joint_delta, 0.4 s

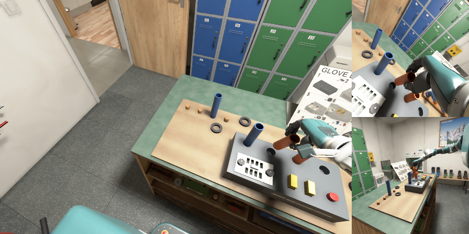R joints 64 78 -76 128 40 -46 53, 508 -214 215, 24 7 -97, 94 24 25, 24, tips 15 26 125, 24 65 126, 6 66 126, -10 42 56, -22 41 51. Torso joints 810. Base. Camera 121 25 664, 57 25 -79, 40 -92 0

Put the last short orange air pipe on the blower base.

R457491488485433528535485t502514496i499492498m500493498r500500500l501499500 B500500500
